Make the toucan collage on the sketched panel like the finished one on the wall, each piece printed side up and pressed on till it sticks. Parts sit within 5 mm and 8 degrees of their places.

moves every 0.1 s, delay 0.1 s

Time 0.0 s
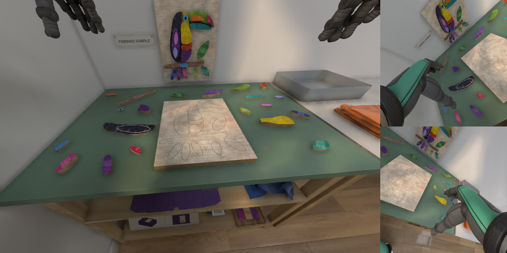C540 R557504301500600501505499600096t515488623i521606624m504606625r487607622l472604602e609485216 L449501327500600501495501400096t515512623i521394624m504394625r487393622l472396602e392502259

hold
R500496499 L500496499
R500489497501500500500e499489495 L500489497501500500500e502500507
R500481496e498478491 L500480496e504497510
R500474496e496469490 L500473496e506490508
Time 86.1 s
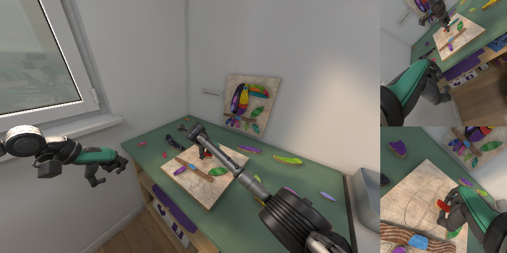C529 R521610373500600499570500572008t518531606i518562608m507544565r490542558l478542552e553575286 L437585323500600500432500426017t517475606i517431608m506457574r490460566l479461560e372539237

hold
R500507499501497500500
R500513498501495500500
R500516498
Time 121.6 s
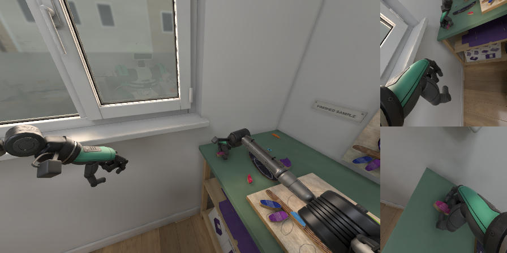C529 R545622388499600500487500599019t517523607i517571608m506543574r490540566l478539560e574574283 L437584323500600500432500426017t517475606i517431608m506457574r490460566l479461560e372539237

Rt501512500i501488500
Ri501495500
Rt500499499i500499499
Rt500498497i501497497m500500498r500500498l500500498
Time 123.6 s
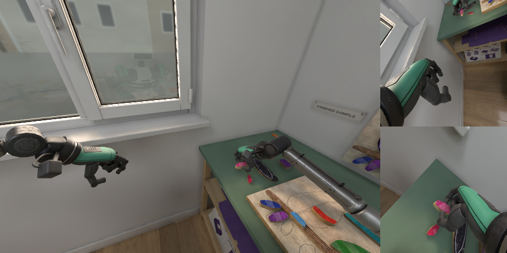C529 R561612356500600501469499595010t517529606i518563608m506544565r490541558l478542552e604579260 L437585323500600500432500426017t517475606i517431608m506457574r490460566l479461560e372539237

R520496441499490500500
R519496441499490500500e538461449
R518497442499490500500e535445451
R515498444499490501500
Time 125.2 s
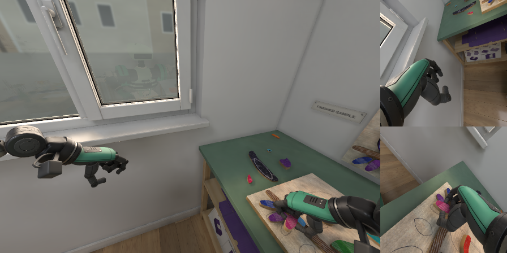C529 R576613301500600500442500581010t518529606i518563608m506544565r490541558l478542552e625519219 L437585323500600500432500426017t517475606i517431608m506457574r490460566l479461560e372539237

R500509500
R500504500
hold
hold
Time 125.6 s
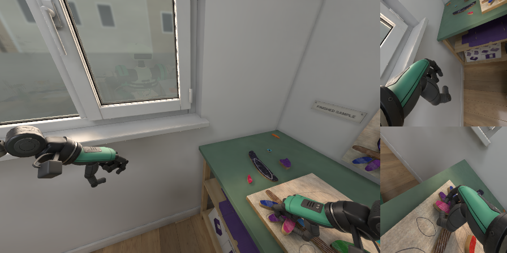C529 R576616301500600500442500581010t518529606i518563608m506544565r490541558l478542552e626522221 L437585323500600500432500426017t517475606i517431608m506457574r490460566l479461560e372539237

R500500500
Rt500501500i501497498r500501500
Ri500499500
Rt500499500i500501500r500499500
Rt500498500i500501500r500499500
Rt500497500i500502499
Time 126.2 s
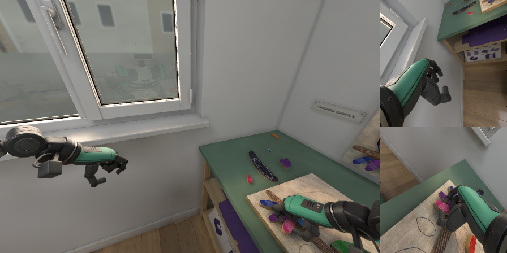C529 R576616301500600500442500581011t518528607i518564608m506544565r490542558l478542552e626522221 L437585323500600500432500426017t517475606i517431608m506457574r490460566l479461560e372539237

Rt500497501i500502500
Rt499498500i499503500
Rt499500499i499503500m500499504r500500502l500500502
Rt500500499m500500506r500501504l501498505
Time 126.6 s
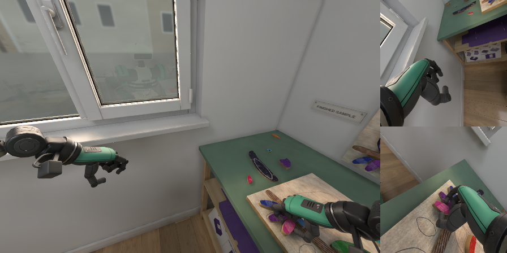C529 R576616301500600500442500581016t517525607i518567608m506544565r490541558l478542552e626522221 L437585323500600500432500426017t517475606i517431608m506457574r490460566l479461560e372539237

Rm500499507r500499506l500499504
R500498500m500500505r500500504
R500492500m500500503l500500502
R501487498m500500502r500500502
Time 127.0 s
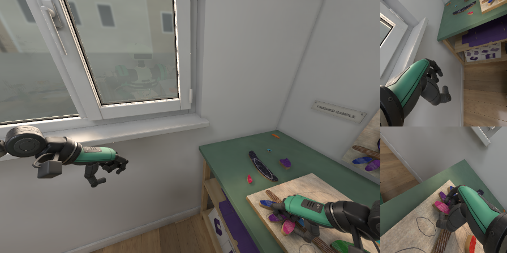C529 R576616301500600500442500581016t517525606i517569608m506543572r490541563l478540556e626522221 L437585323500600500432500426017t517475606i517431608m506457574r490460566l479461560e372539237

R505491491
R510499485m500500501l500500501
R509505488r500499501
R504505496
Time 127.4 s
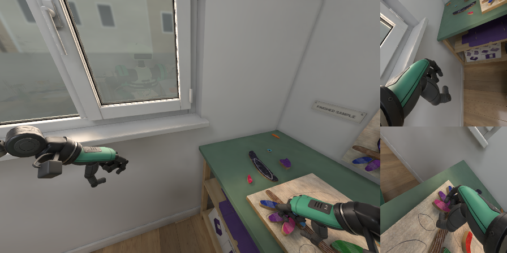C529 R578613297500600500442500581016t517525606i517569608m506543574r490541565l478540558e624516218 L437585323500600500432500426017t517475606i517431608m506457574r490460566l479461560e372539237

R500505500r500500501l501499501
R500504500
R500503499
R500504499
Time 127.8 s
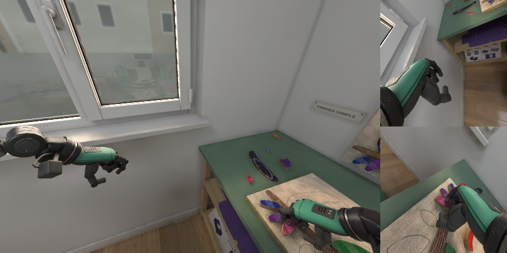C529 R579615296500600500442499581016t517525606i517568607m506543574r490540566l479540559e624516218 L437585323500600500432500426017t517475606i517431608m506457574r490460566l479461560e372539237

hold
Ri500501502
R501503498499500499500
Ri500502503
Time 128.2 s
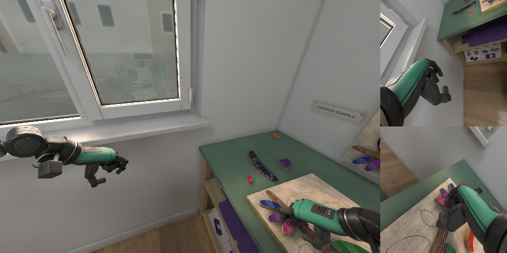C529 R579615297499600501442499581016t517525606i517568606m506543574r490540566l479539559e624516218 L437585323500600500432500426017t517475606i517431608m506457574r490460566l479461560e372539237

Ri499502503
R501502498i499503504
R501497498t500499500
R501491499499499499500i499503504
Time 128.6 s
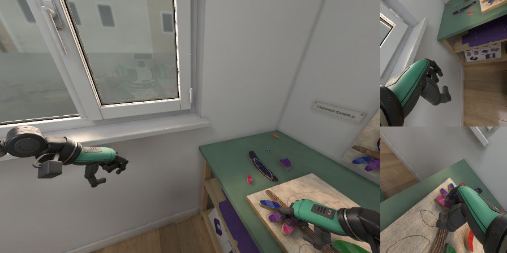C529 R579615297500600501442499582016t517525606i517568607m506543574r490540566l479539559e624516218 L437585323500600500432500426017t517475606i517431608m506457574r490460566l479461560e372539237

R504485500499491499500i499503502
R506481499500481500500i500500499
R507480498500477501500i501499498
R510483498500477501500
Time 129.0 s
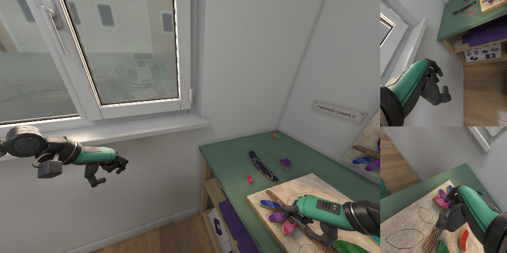C529 R581610296501600500432501574018t517524606i516571610m506543574r490540566l479539559e624517214 L437585323500600500432500426017t517475606i517431608m506457574r490460566l479461560e372539237

R509489499500484501500i500499499
R504495500500492500500
hold
hold
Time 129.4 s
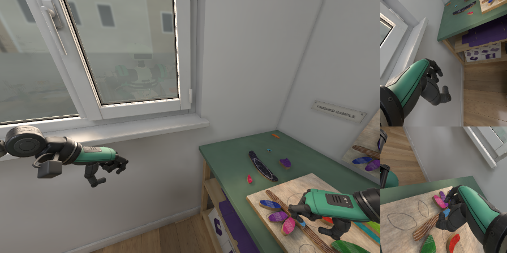C529 R583605296500600500417500556018t517524606i517570608m506543574r490540566l479539559e625521211 L437585323500600500432500426017t517475606i517431608m506457574r490460566l479461560e371539237

hold
Rt507504502i500505503m500500502
Rt530519502i500523509m499503520r500498509l500499503
Rt545538494i501550504m497538549r498513538l499501519
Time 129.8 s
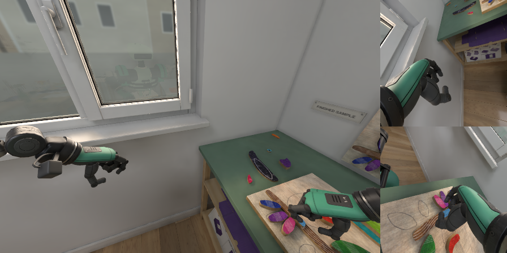C529 R583605296500600500417500556017t522526607i517573610m506543576r490540567l479539559e625521211 L437585323500600500432500426017t517475606i517431608m506457574r490460566l479461560e372539237

Rt541553479i507560489m498591537r493558552l491529542
Rt515557468i508546481m499600507r493601522l482572531
Rt493545472i508520488m501566482l482576507
Rt491524482i504507494l488549486
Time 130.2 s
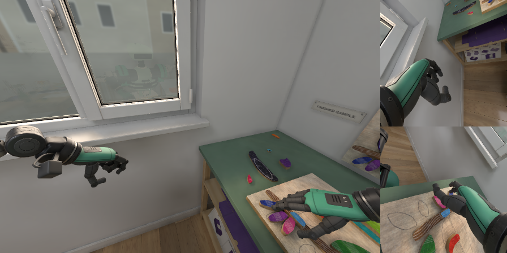C529 R583605296500600500417500556037t570578591i522634605m503626622r484596622l471569604e625521212 L437585323500600500432500426017t517475606i517431608m506457574r490460566l479461560e372539237

Rt493508494i503499501m500501499r500509493l498516489
Rt495496507i502492507m500464518r501486509l501500500
Rt491487516i502480516m501412506r504435515l505469514
Rt483481518i502476517m501400461r506403482l513429500
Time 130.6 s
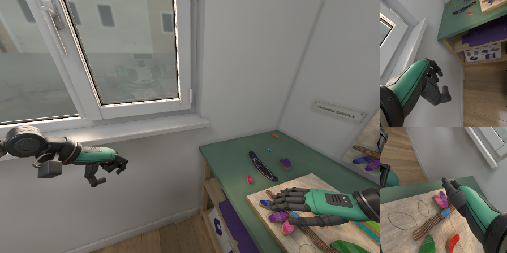C529 R583605296500600500417500556015t557600579i527635605m504624622r484629611l461615593e625521212 L437585323500600500432500426017t517475606i517431608m506457574r490460566l479461560e372539237

Rt477482512i502483511m501437441r506421448l516427468
Rt483489505m500481456r503465446l508455453
Rt492496501i500494503l505490467
Rt498497502m500500493l503501486
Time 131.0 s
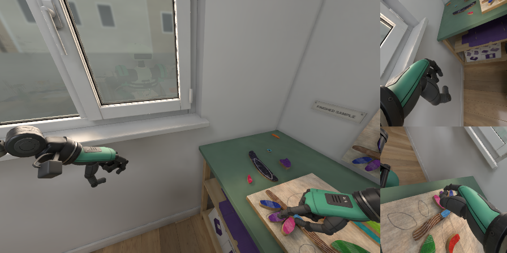C529 R583605296500600500417500556000t534580594i530614619m505540569r490536566l477536563e625521211 L437585323500600500432500426017t517475606i517431608m506457574r490460566l479461560e372539237

Rt500498501r500501494
R500501500498500498500t500498500
R500503500496500494500l500500499
R499503500494500491500t499500500
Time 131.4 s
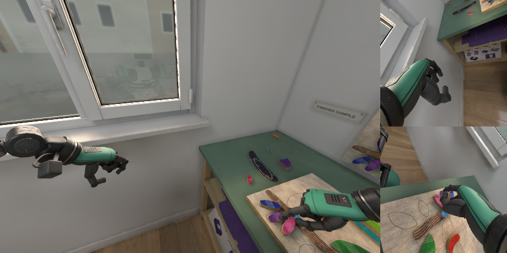C529 R584605296502600498417503556000t533578594i529610621m505540564r490537559l478537555e625521212 L437585323500600500432500426017t517475606i517431608m506457574r490460566l479461560e372539237

R499503501493500490500
R500505501495500493500
R500508500
R500509500500500499500
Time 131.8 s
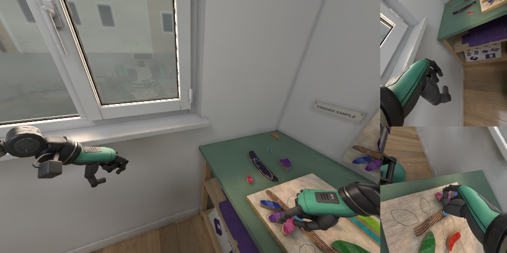C529 R584607296513599490418517555000t533578595i529610621m505540564r490537559l478537555e626524216 L437585323500600500432500426017t517475606i517431608m506457574r490460566l479461560e372539237

R500508499
R500505500
hold
hold
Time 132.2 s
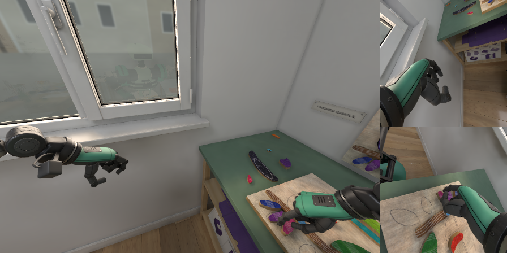C529 R584610295514599490418517555000t533578595i529610621m505540564r490537559l478537555e626525218 L437585323500600500432500426017t517475606i517431608m506457574r490460566l479461560e372539237

hold
R500502500
R500505500
R500506500
R500504500
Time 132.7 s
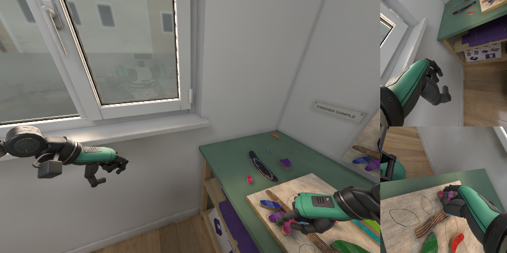C529 R584611296514599490418517555000t533578595i529610621m505540564r490537559l478537555e627526218 L437585323500600500432500426017t517475606i517431608m506457574r490460566l479461560e372539237

R500502500
R499500501
R499500502
R499500503
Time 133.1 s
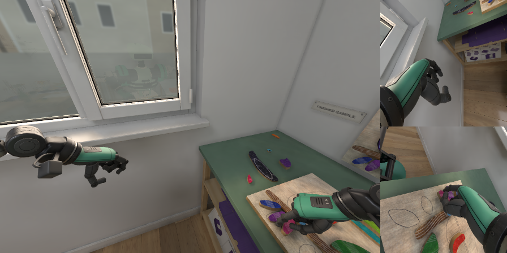C529 R584612296514599491418517555000t533578595i529610621m505540564r490537559l478537555e627527218 L437585323500600500432500426017t517475606i517431608m506457574r490460566l479461560e372539237

R499500503
hold
R500500501
R500499501
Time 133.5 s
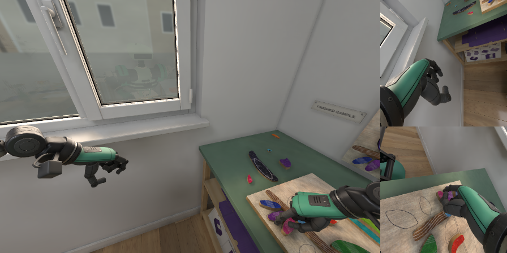C529 R583612297514599490418517555000t533578595i529610621m505540564r490537559l478537555e627528219 L437585323500600500432500426017t517475606i517431608m506457574r490460566l479461560e372539237

hold
hold
hold
R500500501
hold
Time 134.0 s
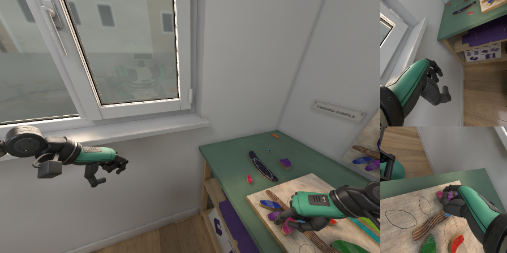C529 R583612297514599490418517555000t533578595i529610621m505540564r490537559l478537555e627528219 L437585323500600500432500426017t517475606i517431608m506457574r490460566l479461560e372539237

R499500502
hold
hold
hold
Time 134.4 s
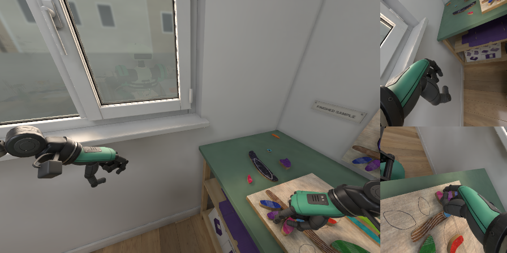C529 R583612298514599490418517555000t533578595i529610621m505540564r490537559l478537555e627529220 L437585323500600500432500426017t517475606i517431608m506457574r490460566l479461560e372539237

R500499499
R501497498
R501493498
R501489500
R504491505
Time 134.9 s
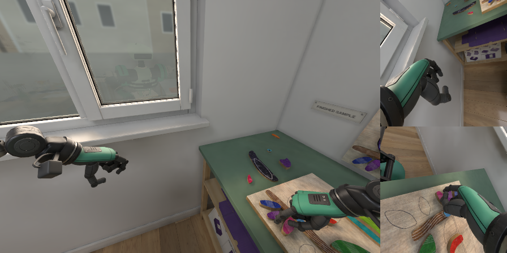C529 R583611297514599491418517555000t533578595i529610621m505540564r490537559l478537555e627528219 L437585323500600500432500426017t517475606i517431608m506457574r490460566l479461560e372539237

R507495509
R509500512
R509503511
R506505507
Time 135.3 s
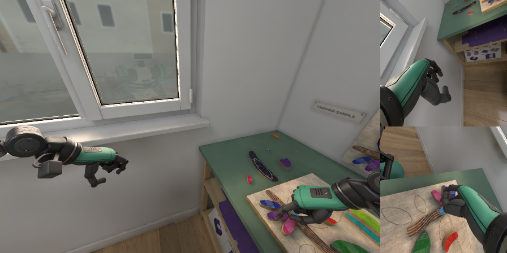C529 R586609300514599490419517555000t533578595i529610621m505540564r490537559l478537555e627530220 L437585323500600500432500426017t517475606i517431608m506457574r490460566l479461560e372539237

R502505503
R500504500
R500503500
R500503500
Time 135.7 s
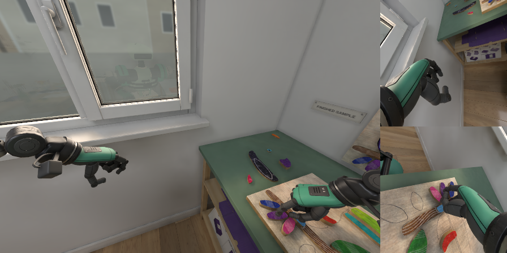C529 R587611302514599490418517555000t533578595i529610621m505540564r490537559l478537555e628532221 L437585323500600500432500426017t517475606i517431608m506457574r490460566l479461560e372539237

R500504500
Ri499500500
hold
hold
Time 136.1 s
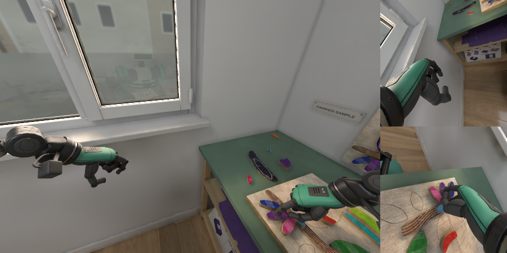C529 R587611303513599491418516556000t533578595i529610621m505540564r490537559l478537555e628533222 L437585323500600500432500426017t517475606i517431608m506457574r490460566l479461560e372539237

R500497499
R501491499
R501484500501501502500
R501481499504500506500
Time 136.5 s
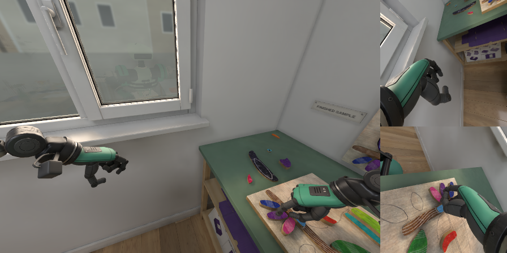C529 R587610302513599491418516555000t533578595i528610621m505540564r490537559l478537555e628531221 L437585323500600500432500426017t517475606i517431608m506457574r490460566l479461560e372539237

R501481498506500509500
R501484498507500510500
R501490499505500507500
R501496500
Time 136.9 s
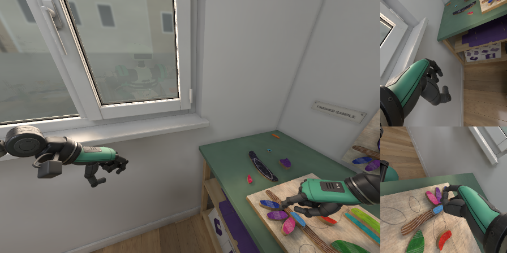C529 R587602302502600498417503556000t533578595i528610621m505540564r490537559l478537555e626525216 L437585323500600500432500426017t517475606i517431608m506457574r490460566l479461560e372539237

R500500500500500501500
hold
R500500500
hold
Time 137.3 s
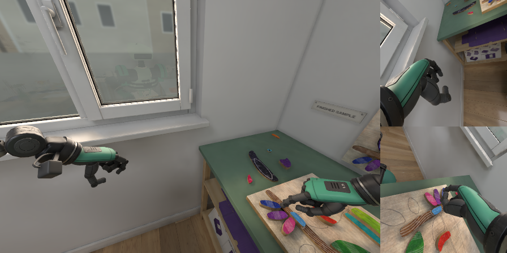C529 R587601302499600500417499556000t533578595i528610621m505540564r490537559l478537555e626524215 L437585323500600500432500426017t517475606i517431608m506457574r490460566l479461560e372539237

Rt500493508i498499501
Rt497473523i494498502m500501503r500501501
Rt490439531i491497502m501501505r500501503l501501501
Rt487429522i492496502m501502508r500502506l501501503
Rt486438506i493497501m501502507
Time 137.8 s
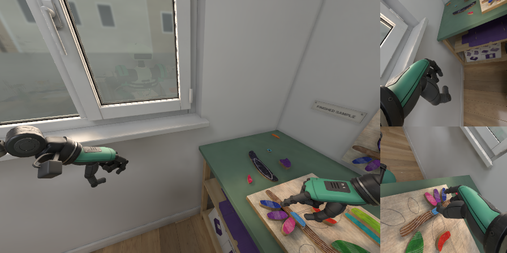C529 R587602302500600500417500556022t527538624i521608623m506541568r490538561l478538555e626524215 L437585323500600500432500426017t517475606i517431608m506457574r490460566l479461560e372539237

Rt491463496m500502505
Rl500500501
Rt498494498r500501501
R499500501t499504501i499497501l500501502
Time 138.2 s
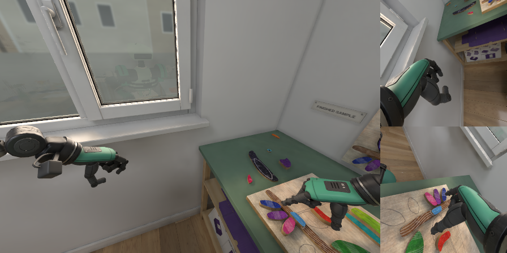C529 R587602302500600500417500556070t516490624i516606624m506543574r490540565l479538558e626524215 L437585323500600500432500426017t517475606i517431608m506457574r490460566l479461560e372539237

R496502509t499511501i499492502r500501501
R492505519500499499500t500514501i500489502r500500501
R487509530500496499500t500512497i500488500
R483510538500492500500t500509493i500490495
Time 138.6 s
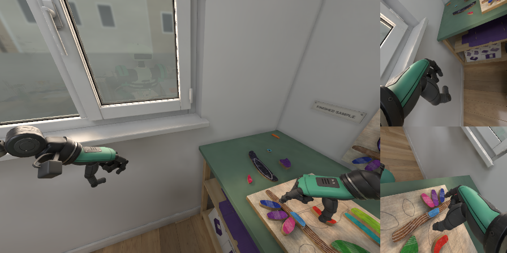C529 R585603308500600500417500555054t515501625i515595626m506543574r490540566l478539560e627529218 L437585323500600500432500426017t517475606i517431608m506457574r490460566l479461560e372539237

R481512544500489500500t500511485i500490489
R480513549501487500500t501510485i501489483
R478514550501486500500t501510489i501490487
R477513548501486499500t501511495i501490493
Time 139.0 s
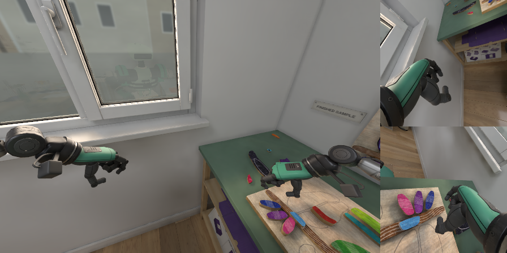C529 R577608326499600500409500541032t516515609i516579611m506543574r490540566l478539560e624557236 L437585323500600500432500426017t517475606i517431608m506457574r490460566l479461560e371539237

R479511543501489499500t500504500i500499499e469522550
R482509536501492500500t500502499i500497499m500500498r500500498l501500498
R486507529501496500500t500501500i500496500m500501500r499500500l501500500
R490506522i501495500m500500501
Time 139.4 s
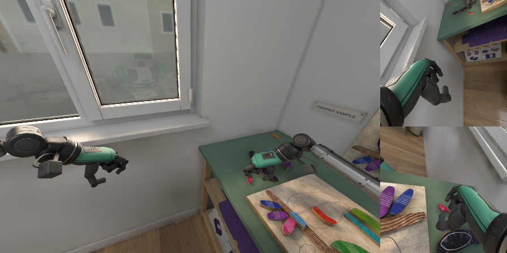C529 R569613343499600499404500528022t516521607i516574607m506543573r490540565l479539559e612569257 L437585323500600500432500426017t517475606i517431608m506457574r490460566l479461560e372539237

R495503512i500496500m500500501r500500501l500500501
Ri500499500
Rt500503499i500497499m500500498r500500498l500500498
Rt500501500i500499500m500501500r500501500l501500500
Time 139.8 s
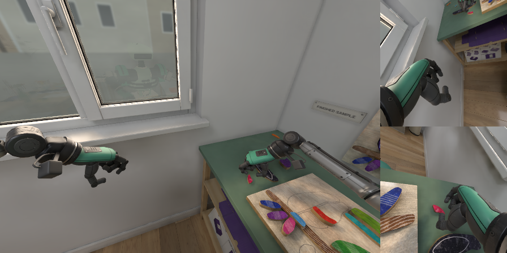C529 R567615347500600500404500527018t516523607i517569608m506543574r490540566l479539560e607570263 L437585323500600500432500426017t517475606i517431608m506457574r490460566l479461560e372539237

Rt500501499i500497499m500500499r500500499l500500499
Rt501500500i500501500m500500501r500500501l500500501
R499504500
R498513499
R498520498
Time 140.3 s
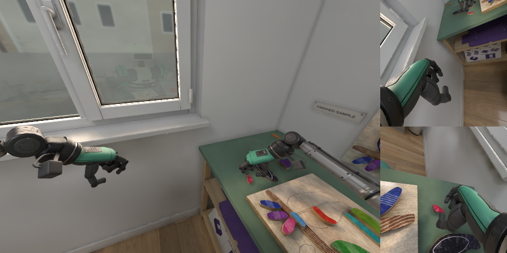C529 R567615348500600500404500528016t517525606i517568607m506544574r490540566l478539559e607570263 L437585323500600500432500426017t517475606i517431608m506457574r490460566l479461560e372539237

R499520499
R500515500
R500510500
R500506500
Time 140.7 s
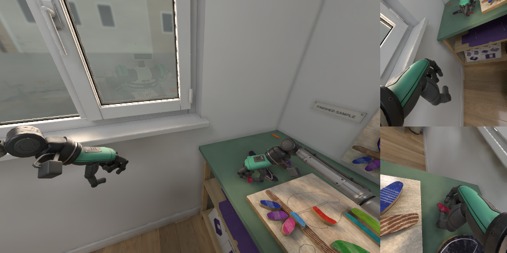C529 R567622347500600500404500528017t517525606i517569607m506544574r490540566l478539560e606573262 L437585323500600500432500426017t517475606i517431608m506457574r490460566l479461560e372539237

R500503500
Ri500500501
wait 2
R500502499t500505500i500496501
hold
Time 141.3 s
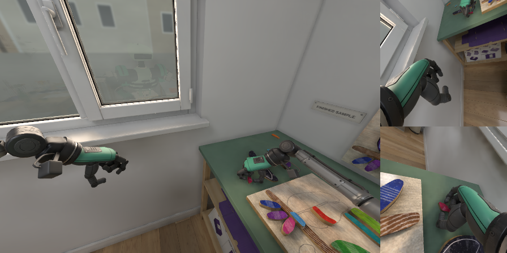C529 R567624348500600500404500527017t517525606i517568607m506544574r490540566l478539560e606573262 L437585323500600500432500426017t517475606i517431608m506457574r490460566l479461560e372539237

Ri500496501
Ri500496501
Rt500502501i500496501
Rt500502500i500496500
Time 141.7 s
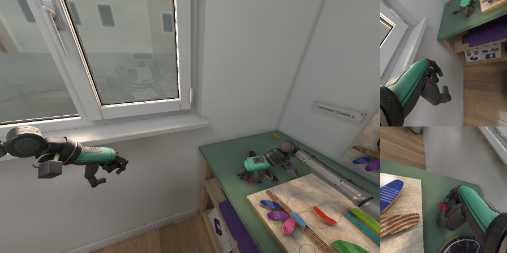C529 R567624347500600500404500527010t517529606i518565607m506544574r490540566l478539560e606573262 L437585323500600500432500426017t517475606i517431608m506457574r490460566l479461560e372539237

Ri500498500
Rt500500499r500500499
Rt500502499i500497499m500500497r500500497l501500497
hold
Rt501503499i501496499m500500497r500500497
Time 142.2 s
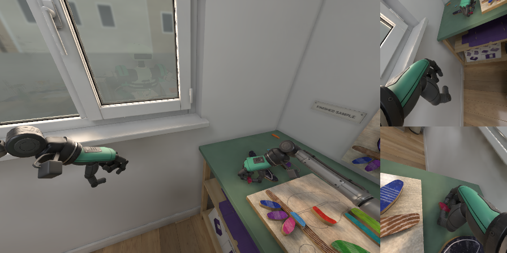C529 R567624347500600500404500527008t517530606i518562607m506544573r490540565l479539559e606573262 L437585323500600500432500426017t517475606i517431608m506457574r490460566l479461560e372539237

Rm500500497r500500497l501500497
Rm500500497
Rt500503499m500500497r500500497
R501498500i500496499m500500497l500501498
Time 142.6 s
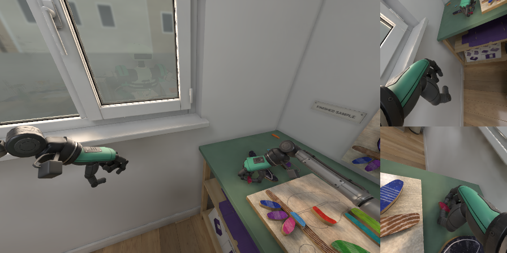C529 R567624347500600500404500527007t518531606i518562607m506544570r490540561l479539555e606573262 L437585323500600500432500426017t517475606i517431608m506457574r490460566l479461560e372539237

R501491500
R503483504500507500500m500501497r500501498
R507479512500519500500
R512481519500530499500r500501499l500501499
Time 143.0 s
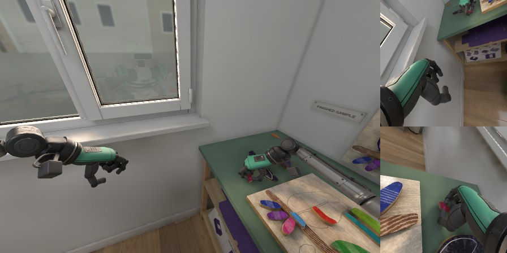C529 R567620348500600500405500531007t518532606i518562608m506544566r490540559l479540553e606572262 L437585323500600500432500426017t517475606i517431608m506457574r490460566l479461560e372539237

R515486523499538499500
R516489524500542500500r499502499e509492494
R518491523501543500500
R520491521501543500500
